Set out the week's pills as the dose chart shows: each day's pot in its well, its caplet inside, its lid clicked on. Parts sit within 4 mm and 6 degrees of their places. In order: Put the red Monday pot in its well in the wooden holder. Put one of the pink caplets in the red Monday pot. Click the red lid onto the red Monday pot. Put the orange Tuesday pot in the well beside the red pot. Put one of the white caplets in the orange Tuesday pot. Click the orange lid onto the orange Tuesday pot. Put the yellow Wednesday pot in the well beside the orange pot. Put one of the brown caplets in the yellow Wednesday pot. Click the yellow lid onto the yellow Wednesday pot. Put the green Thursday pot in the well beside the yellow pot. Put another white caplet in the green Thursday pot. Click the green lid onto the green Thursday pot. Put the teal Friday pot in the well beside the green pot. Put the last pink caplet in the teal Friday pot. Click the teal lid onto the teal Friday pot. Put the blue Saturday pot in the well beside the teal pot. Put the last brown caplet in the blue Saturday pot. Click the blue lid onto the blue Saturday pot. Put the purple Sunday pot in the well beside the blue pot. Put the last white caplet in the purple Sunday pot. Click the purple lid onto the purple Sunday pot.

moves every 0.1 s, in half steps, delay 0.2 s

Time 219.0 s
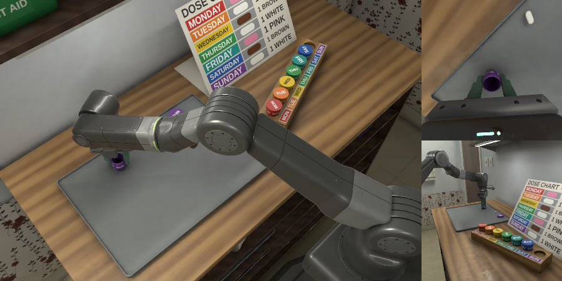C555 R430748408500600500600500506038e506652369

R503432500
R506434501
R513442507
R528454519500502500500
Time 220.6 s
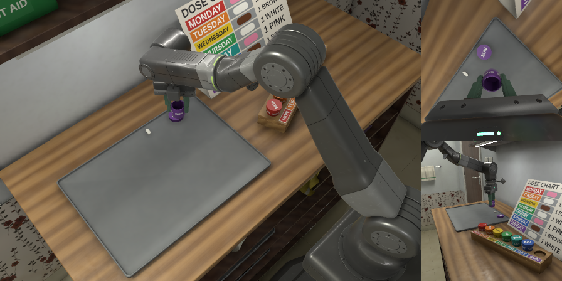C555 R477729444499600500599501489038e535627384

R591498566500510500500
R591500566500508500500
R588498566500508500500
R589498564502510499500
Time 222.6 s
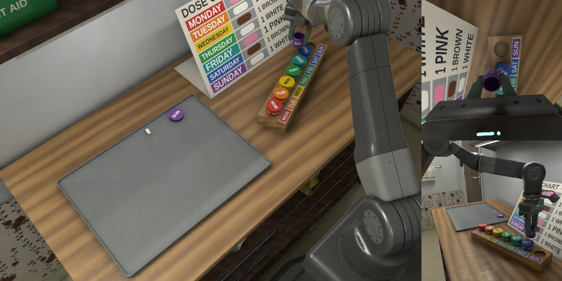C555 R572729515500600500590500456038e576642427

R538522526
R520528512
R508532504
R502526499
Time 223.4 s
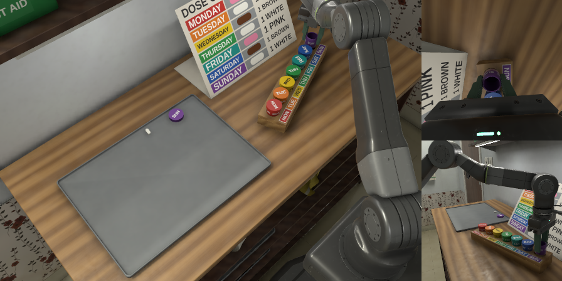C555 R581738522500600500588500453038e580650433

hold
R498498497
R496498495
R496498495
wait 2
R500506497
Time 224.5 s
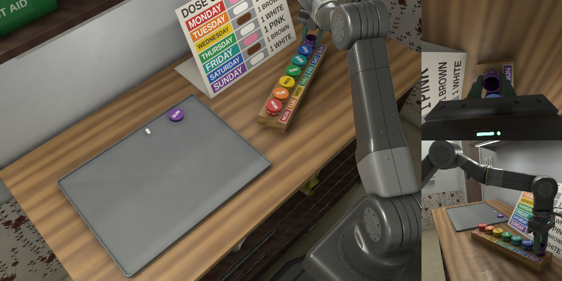C555 R581741521500600500588500453038e580651434

hold
hold
R500500497500500500513
hold
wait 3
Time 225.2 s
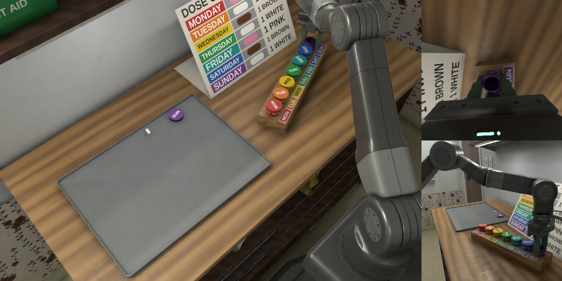C555 R581742522500600500588500453038e580652434

hold
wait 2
R500476497
R498454497
R493446495501498502500
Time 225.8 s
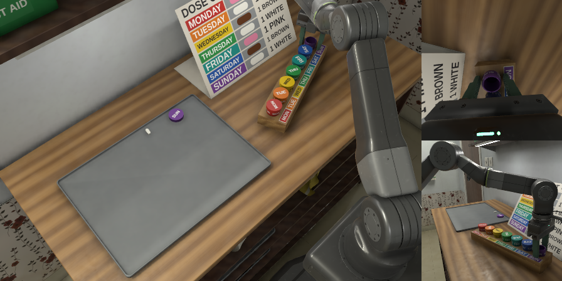C555 R581740522500600500588500453051e580651434

R486456488500496500500
R467464475500492500500
R443470461500488500500
R425480450500484500500
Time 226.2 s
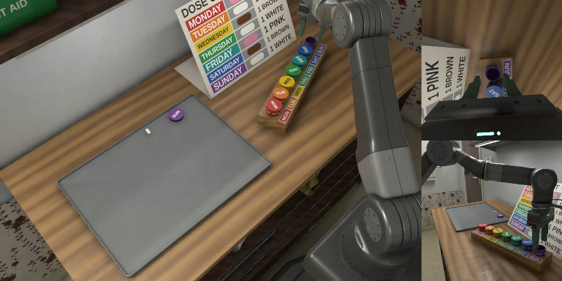C555 R576731518500600500590500457051e579646430

R414490443500480500472
R409494440500480500500
R406496439500480500500
R405498438500480500500
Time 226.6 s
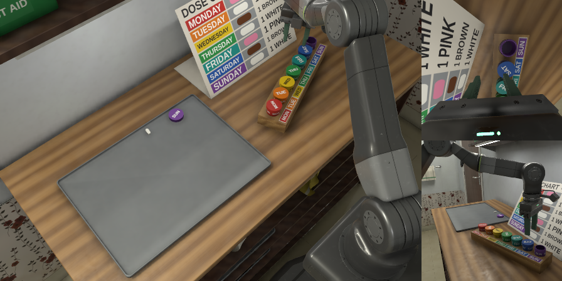C555 R557729507500600500595500470048e570637422

R405498438500478500500
R407496438500478500500
R407498438498480501500
R406498439498480501500
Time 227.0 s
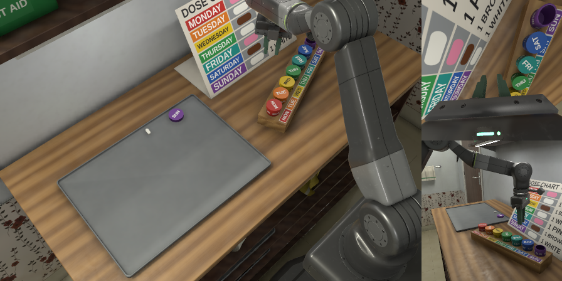C555 R540729495500600500599500484023e561632413

R406498439500480500500
R406500439500480500500
R406498439501478502500
R407498438500478503500
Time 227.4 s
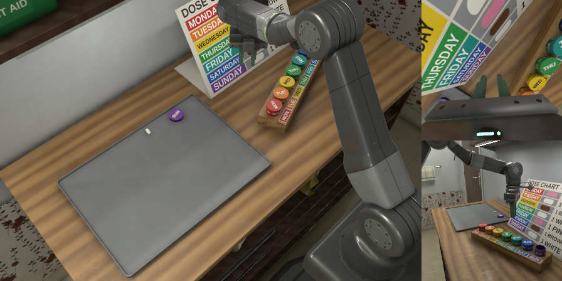C555 R517729481500600500600500500023e552630406

R407498438498480501500
R406498439500480500500
R406498439500480500500
R409498440500480500500
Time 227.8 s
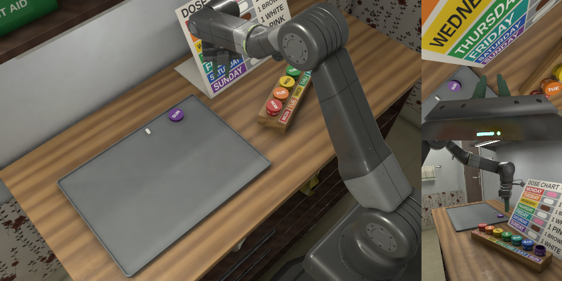C555 R499729470500600500599500514023e543630399

R409500440498478501500
R406500439498478501500
R407498441500480500500
R410498441501480502500
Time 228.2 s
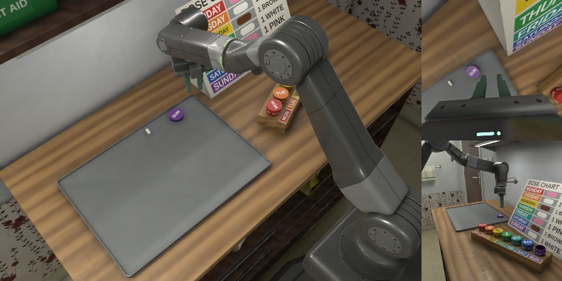C555 R476729456500600500595500531023e533633392

R410502441500480503500
R415506445498480501500
R422514450500482500500
R435522457500486500500
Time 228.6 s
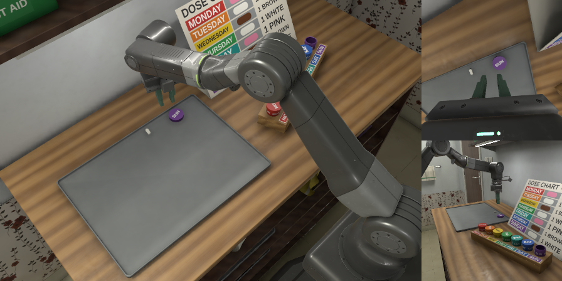C555 R459730445500600500590500544023e523639386

R451528467501490502500
R472530481500494503500
R490524490498496501500
R499514498
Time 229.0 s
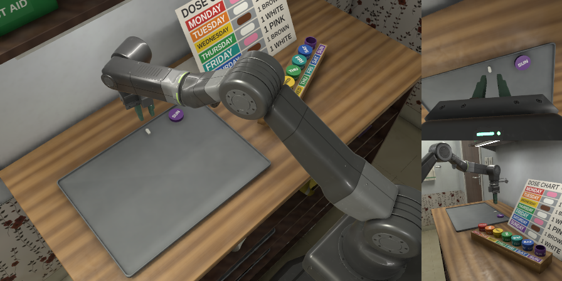C555 R448737438500600500586500551023e516645384

hold
R503498500
hold
hold
hold
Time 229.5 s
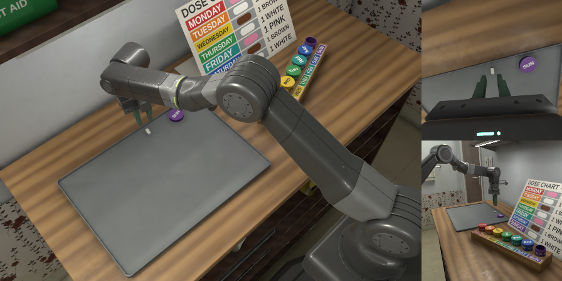C555 R447738438500600499586500551023e516647384

hold
R506498501
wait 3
R504520499
R506542498501498502500
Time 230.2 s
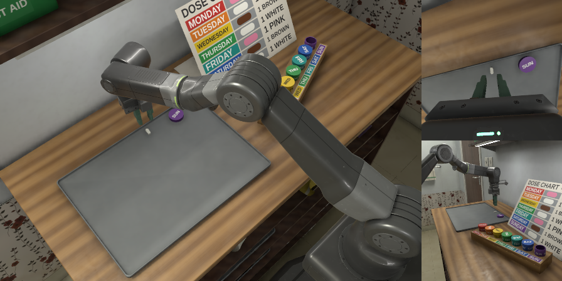C555 R448738438500600500586500551023e516646384

R506554498
R504548499
R503538500
R503526500500500500500
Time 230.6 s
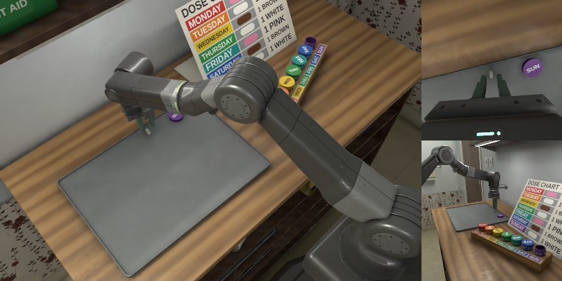C555 R448748437500600500585500552023e514649385

R502514499
hold
hold
R503496500500500500477
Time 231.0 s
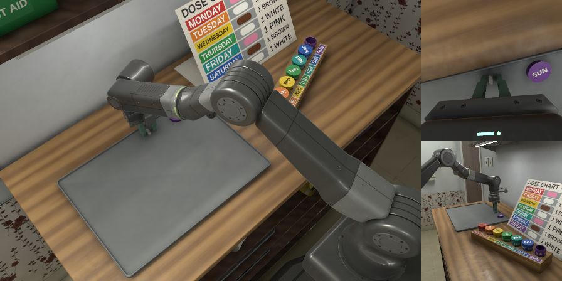C555 R448752437500600500585500552023e513651385

hold
hold
hold
hold
hold
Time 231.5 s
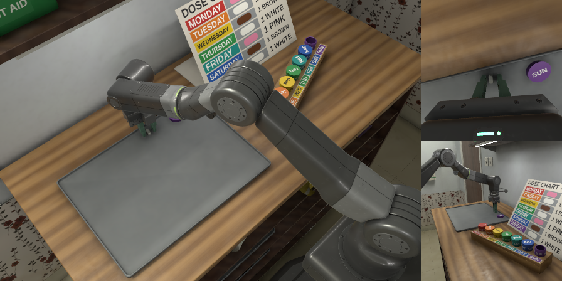C555 R448752438500600500585500552010e513651385

hold
hold
R503474500
R503448500
R506426501
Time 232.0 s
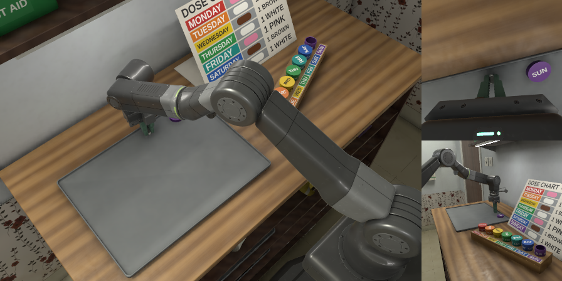C555 R448750438500600500585500552009e514651385

R511424504500502500500
R527430514500506500500
R547444527500510500500
R569462542500514500500
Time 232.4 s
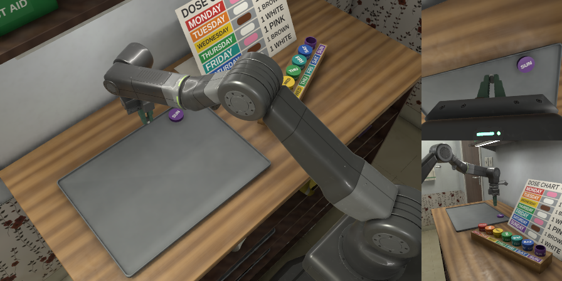C555 R451735439500600500586500551009e518643384

R585476552500518500500
R594488558500520500500
R598494560500522500500
R600498561499522498500
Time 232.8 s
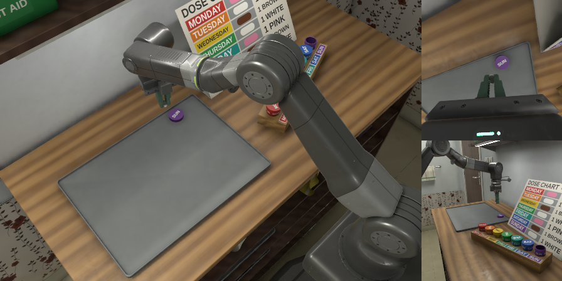C555 R467729450499600500592501539009e528635388

R600498561500522500500
R598498560502522499500
R598496560502522499500
R598498560500522500500
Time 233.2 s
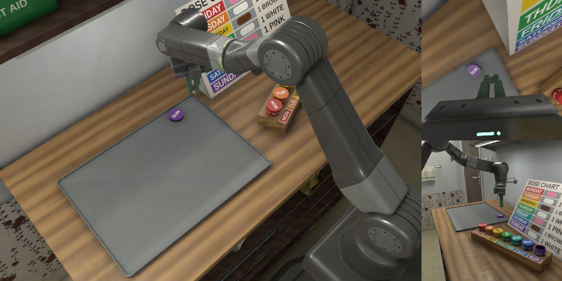C555 R488729463499600500597501524009e538631395

R600500561500522500500
R598498560500522500500
R598498560502522499500
R598498560502522499500
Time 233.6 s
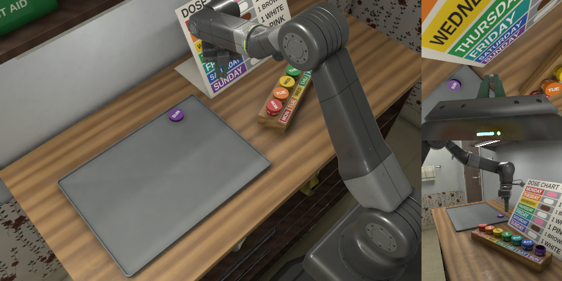C555 R509729476499600500600501507009e548630402

R598500560500522500500
R598498560500522500500
R598498560500522497500
R598498560500522497500
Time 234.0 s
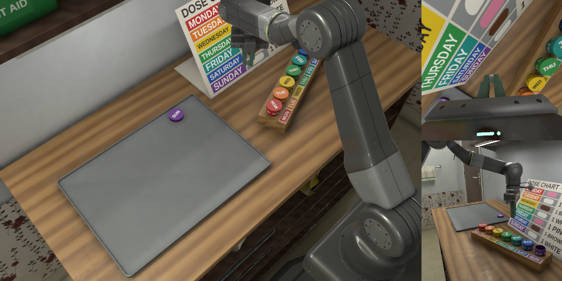C555 R533729491499600500599501489009e557631410

R597500558500522500500
R597498558500522500500
R597498558502520499500
R596498559502520499500
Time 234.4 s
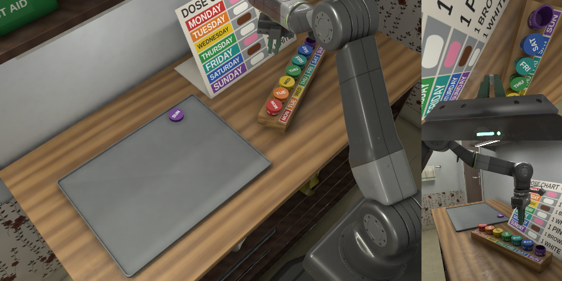C555 R554729504500600499596500473009e567635418

R594500558502522499500
R589504554500520500500
R579508547500518500500
R560514534502514499500
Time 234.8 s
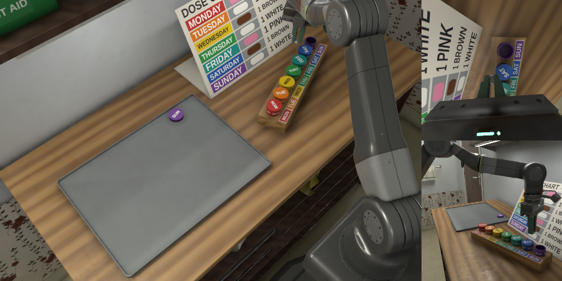C555 R571730515500600499592500460009e576642427

R540520522502510499500
R520524512
R508526504
R500514497
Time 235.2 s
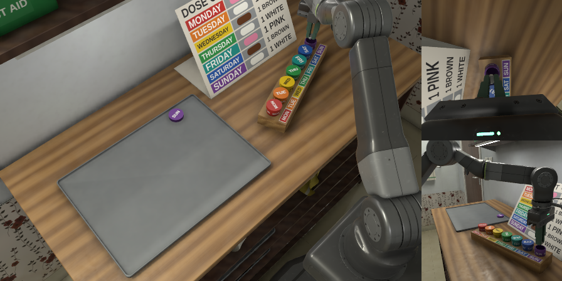C555 R581735522500600500588500453009e580649433

hold
hold
hold
hold
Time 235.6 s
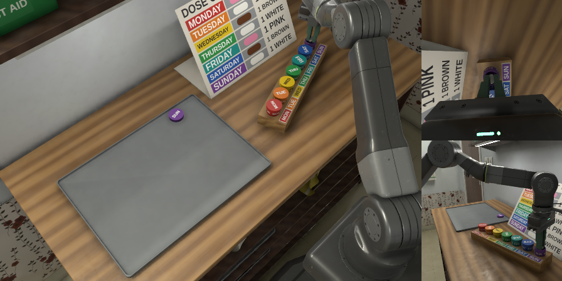C555 R581736521500600500588500453009e580649433

hold
hold
R498498497
hold
R499498496
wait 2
R499496498501500502510
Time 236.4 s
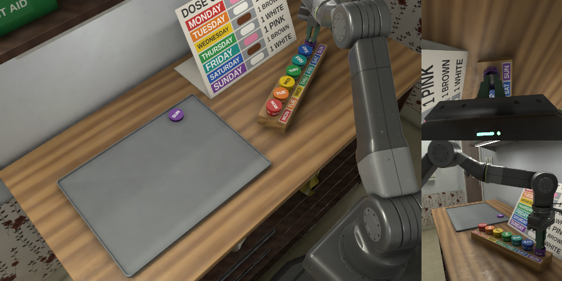C555 R581736521500600500588500453009e580649433

R499498498501500502508
R500498497
hold
hold
hold
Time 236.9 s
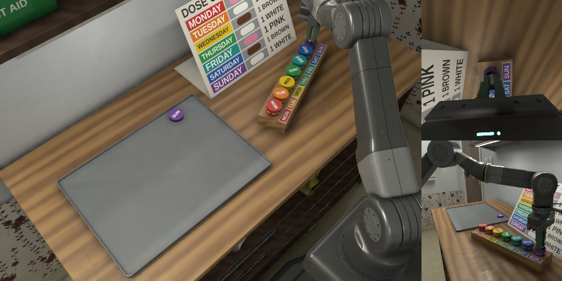C555 R581736521500600500588500453018e580649433

hold
hold
R495482494
R486468488500498500500
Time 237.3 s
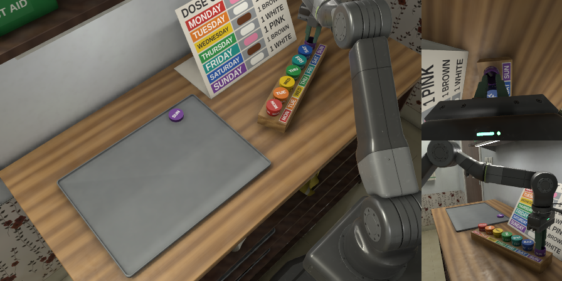C555 R581736521500600500588500453017e580649433

R463464476500494500500
R443472464500488500500
R425480450500486500500
R415488445500484500540
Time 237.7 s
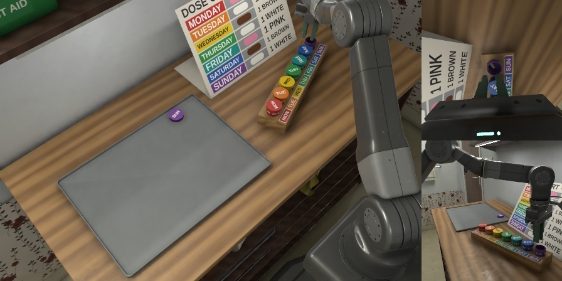C555 R574730517500600500591501457017e577643428

R408494442500482500540
R407498441500482500540
R406498439500484500540
R407498441500484500532
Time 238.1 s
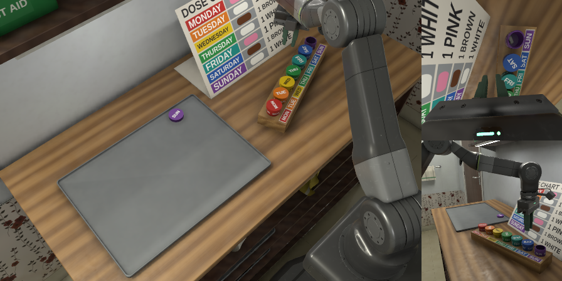C555 R552729504500600500596500471038e568636420

R407498441500482500500
R407498441500482500500
R407496441500482500500
R407498441498482501500
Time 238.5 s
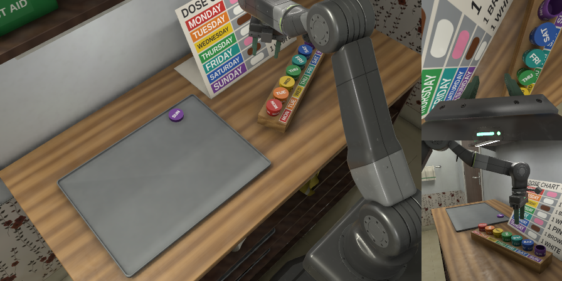C555 R532729491500600500599500483060e559632412

R407498441498482501500
R407500441500482500500
R407498441500484500500
R408498442500484500500
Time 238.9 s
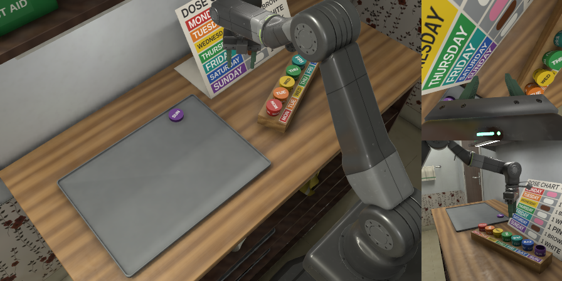C555 R514729481500600500600500495060e550631405

R408498442500482503500
R408498442500482503500
R408500442500482500500
R411502443500484500500
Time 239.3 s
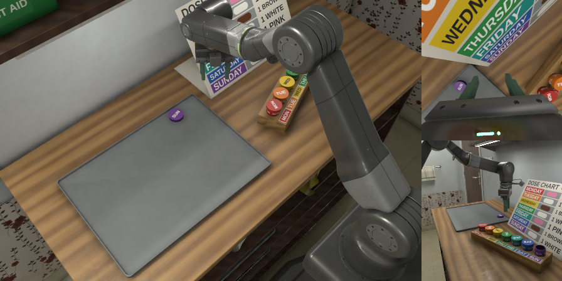C555 R494729469500600500600500508060e541631398

R416508446500484500500
R423512451498486501500
R436522461498488501500
R452528469501490502500
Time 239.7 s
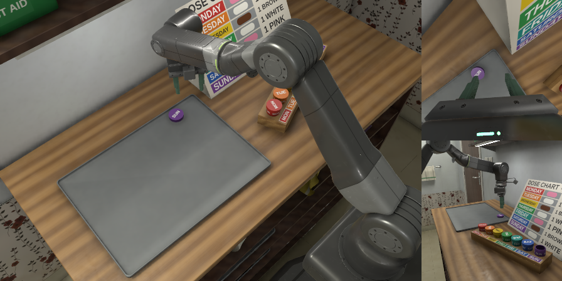C555 R476731457500600500598500519060e532635393

R474530480501494502500
R490524490
R499514498
hold
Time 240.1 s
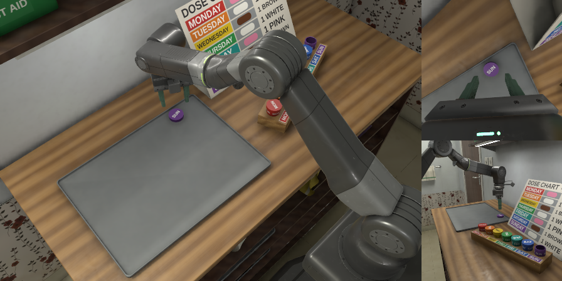C555 R469737453500600500597500524060e527639391

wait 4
R503498500
R504500502
hold
hold
